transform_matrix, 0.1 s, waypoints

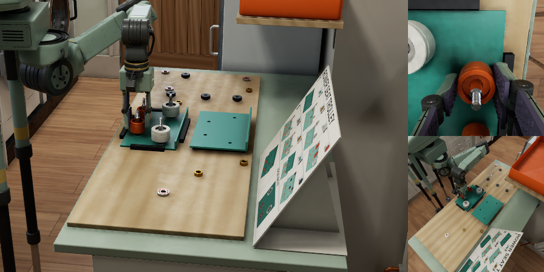R 482 -94 58, 0 0 -100, -99 13 0, 38. Base. Camera 617 -1783 796, 2 91 -42, 100 -2 2
matrix: -0.127 -0.992 0.003 0.482 -0.992 0.127 0.001 -0.094 -0.001 -0.003 -1.000 0.058; gripper: 0.038
base: 0.000 0.000 0.000

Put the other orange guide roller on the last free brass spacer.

matrix: -0.124 -0.992 0.005 0.482 -0.992 0.124 0.005 -0.094 -0.005 -0.004 -1.000 0.057; gripper: 0.048
